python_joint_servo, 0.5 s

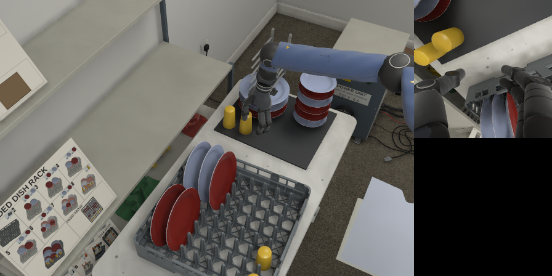R joints 97 38 -115 62 -67 24 -53, 967 -403 905, 3 21 -98, -98 18 1, 75, tips 0 -50 177, 15 48 178, -15 48 178. Torso joints 716. Base. Camera 168 545 2219, 50 -43 -75, -67 -74 -1
arm.servo_j([1.691, 0.656, -2.001, 1.074, -1.173, 0.423, -0.920])
arm.gripper.move(0.075)
arm.move_thumb(0.000, -0.050, 0.177)
arm.move_index(0.015, 0.048, 0.178)
arm.move_middle(-0.015, 0.048, 0.178)
torso.move(0.716)
base.move(0.000, 0.000, 0.000)

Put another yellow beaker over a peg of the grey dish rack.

arm.servo_j([1.607, 0.425, -2.157, 0.507, -1.169, 0.674, -1.001])
arm.gripper.move(0.076)
arm.move_middle(-0.015, 0.049, 0.178)
torso.move(0.721)
